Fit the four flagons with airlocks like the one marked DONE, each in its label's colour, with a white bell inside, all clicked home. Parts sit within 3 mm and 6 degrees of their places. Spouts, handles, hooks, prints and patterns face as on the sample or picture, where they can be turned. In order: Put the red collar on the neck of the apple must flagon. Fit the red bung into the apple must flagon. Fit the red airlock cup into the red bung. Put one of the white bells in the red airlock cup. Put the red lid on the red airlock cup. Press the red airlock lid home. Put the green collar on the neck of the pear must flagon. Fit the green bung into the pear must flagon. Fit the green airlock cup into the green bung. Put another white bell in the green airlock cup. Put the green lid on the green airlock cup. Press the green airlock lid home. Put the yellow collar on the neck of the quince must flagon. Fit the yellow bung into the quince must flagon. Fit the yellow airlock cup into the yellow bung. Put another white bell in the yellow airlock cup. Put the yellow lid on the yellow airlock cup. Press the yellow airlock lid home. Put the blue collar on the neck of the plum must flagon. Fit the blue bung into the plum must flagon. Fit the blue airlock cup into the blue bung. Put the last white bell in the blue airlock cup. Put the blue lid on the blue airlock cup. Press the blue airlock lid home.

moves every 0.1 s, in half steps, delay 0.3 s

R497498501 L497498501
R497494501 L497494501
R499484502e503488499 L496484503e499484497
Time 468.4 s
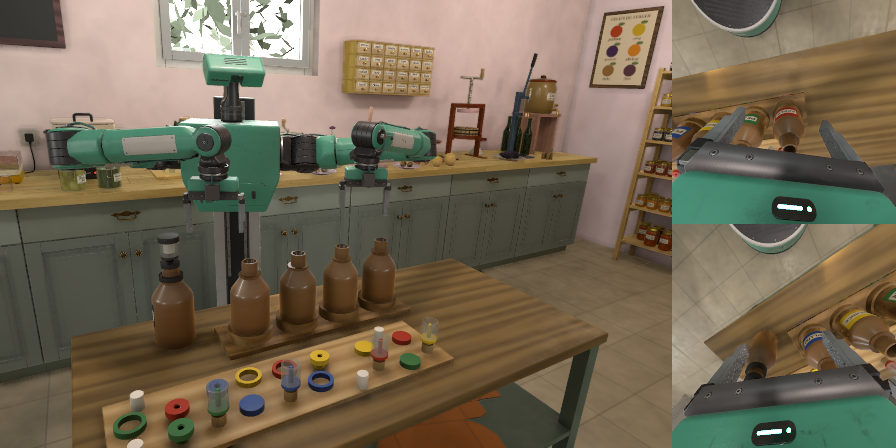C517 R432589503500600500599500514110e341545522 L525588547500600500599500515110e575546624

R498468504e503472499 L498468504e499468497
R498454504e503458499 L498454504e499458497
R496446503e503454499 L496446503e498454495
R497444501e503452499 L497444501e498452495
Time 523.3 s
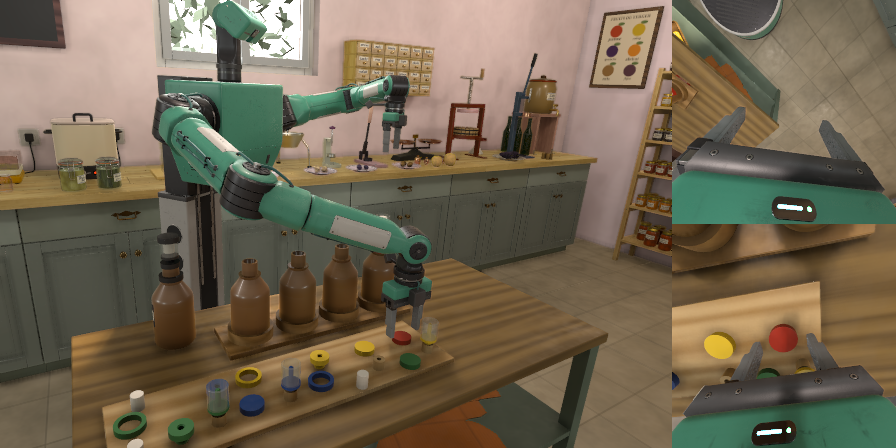C517 R547641478500600499586501552066e459554468 L553555647500600500542500591110e516514730

hold
hold
R498498499500500500460
R498498499500500500460
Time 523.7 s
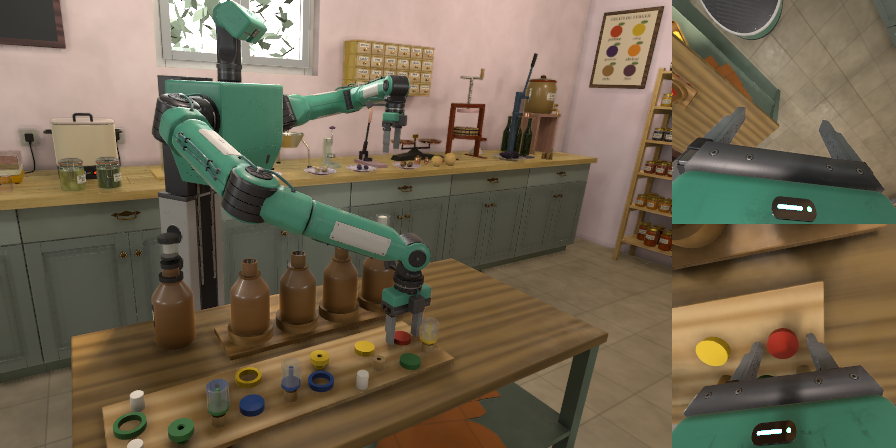C517 R546643477500600499586501552066e459556468 L553555647500600500542500591110e516514730

R497498501500500500460
R497498501500500500490
R498498499500500500490
R498496499501500498490
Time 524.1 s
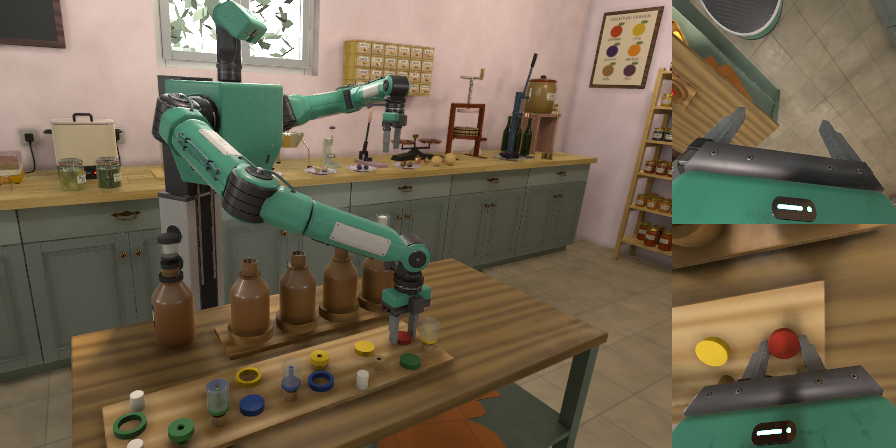C517 R546643477499600499586501552044e459556469 L553555647500600500542500591110e516514730

R497492501
R497482501
R498466499
R498440499
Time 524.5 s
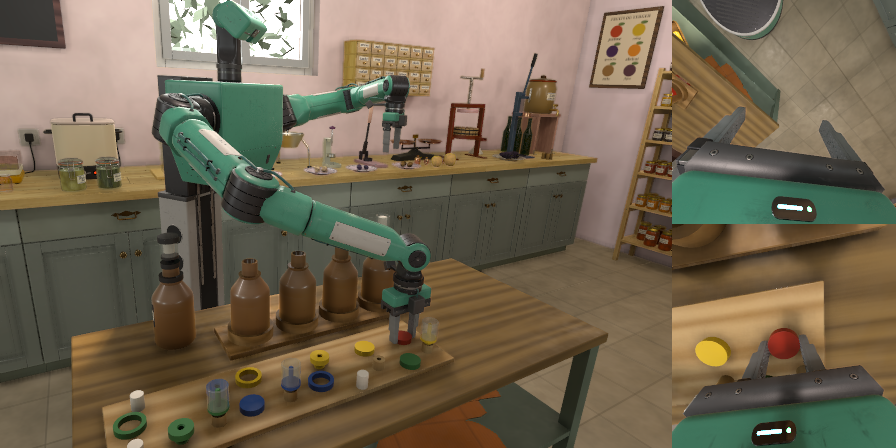C517 R547643478500600499586500552044e459556468 L553555647500600500542500591110e516514730

R497416501
R496400505
R493394510
R492392516
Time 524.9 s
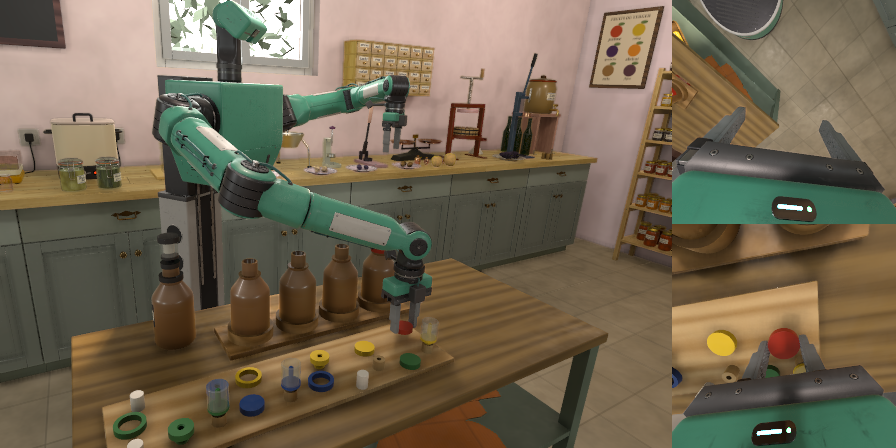C517 R547632478500600499586500552044e457550465 L553555647500600500542500591110e516514730

R491392522
R491396533
R486400542
R484406552
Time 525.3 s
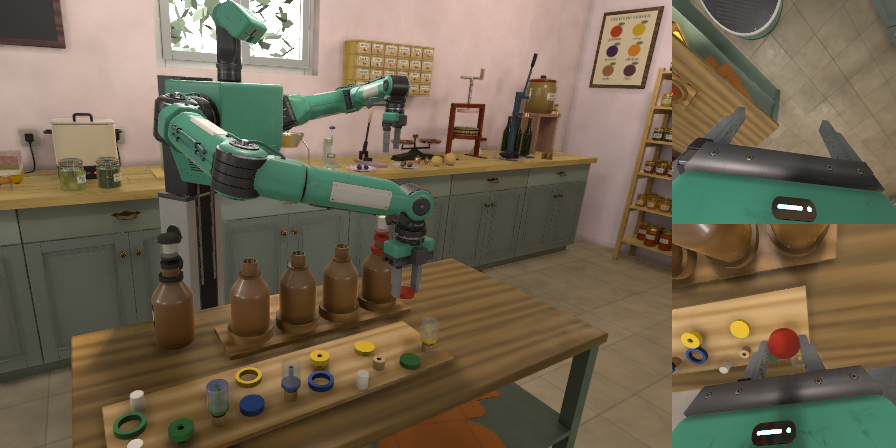C517 R546609481501600499586500552044e455540461 L553555647500600500542500591110e516514730

R482410560
R480420568
R479428576
R477436584
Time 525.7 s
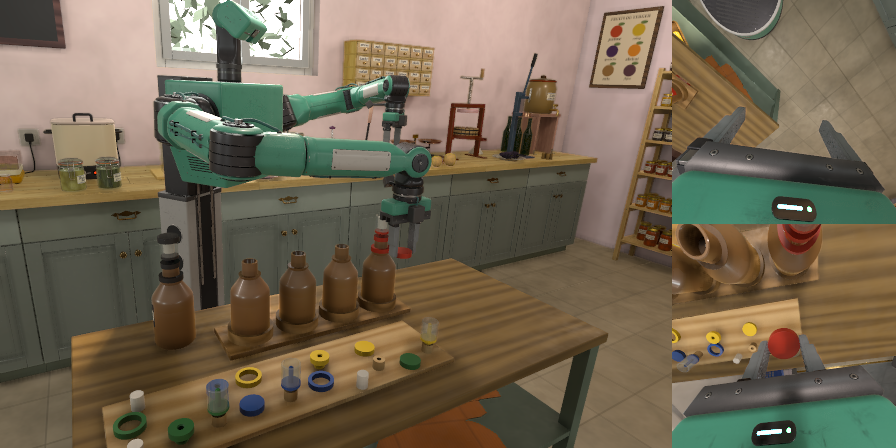C517 R543589492501600499586500552044e455531460 L553555647500600500542500591110e516514730

R478444587500498500500
R477460584e527474522
R480472575e525482521 Le504498495
R484490557e521496517
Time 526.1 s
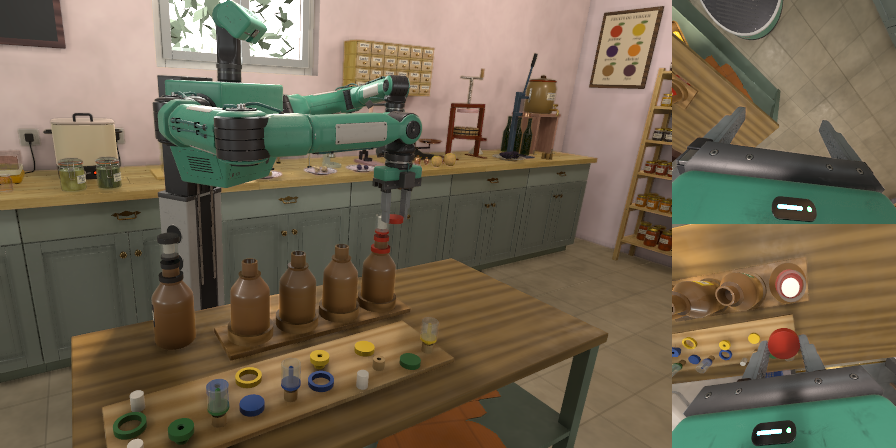C517 R539576509500600499585500552044e458525463 L553555647500600500542500591110e516514730

R489502537
R491510518
R496506505
hold
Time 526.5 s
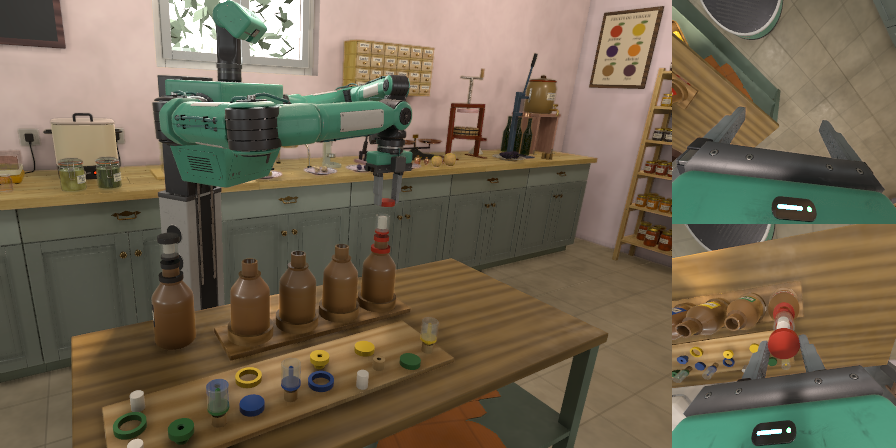C517 R536573522500600499585500552044e462522466 L553555647500600500542500591110e516514730

R498500499
hold
hold
hold
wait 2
